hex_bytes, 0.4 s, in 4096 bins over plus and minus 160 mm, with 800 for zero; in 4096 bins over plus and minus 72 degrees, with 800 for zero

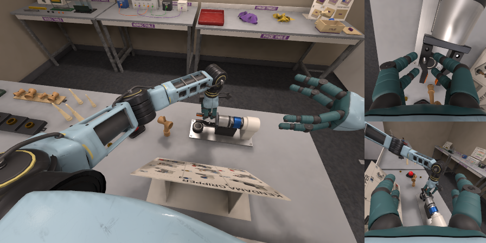R 282 258 248, -84 20 51, 47 -21 86, 112, tips 19 -66 131, 19 66 131, -19 66 131, -19 -66 131. L 124 540 438, 1 100 0, 7 -1 -100, 29, tips 18 22 131, 19 -22 132, -19 -20 131, -19 21 132. Base. Camera 1480, 0 81 59, 100 0 0

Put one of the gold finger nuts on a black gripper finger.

80080080080080080000080080080080080080080080080080080080080880374C800800800BDF8008008008008008008008008008007E6800800800800
